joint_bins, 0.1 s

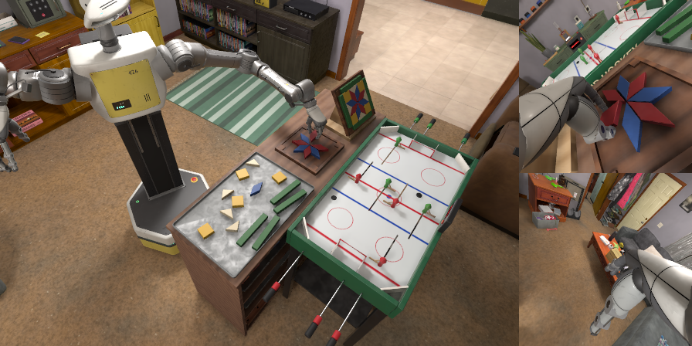R joints 90 115 -55 134 -85 90 -113, 376 -367 437, -1 0 -100, 91 -42 0, 104, tips 9 -10 133, 25 112 135, 7 113 135, -11 113 131. L joints -22 64 18 94 64 -50 4, 414 750 53, 1 0 -100, -97 -24 -1, 19, tips 14 -26 134, 17 -73 136, 7 -48 69, -11 -45 62. Torso joints 745. Base. Camera 1293 -21 1129, -56 30 -77, 46 89 0

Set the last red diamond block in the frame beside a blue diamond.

128 128 128 128 128 128 128 255 128 128 128 128 128 128 128 128 128 128 128 128 129 127 127 127 128 129 127 8 128 128 128 128 128 128 128 128 128 128 128 128 128 128 128 128
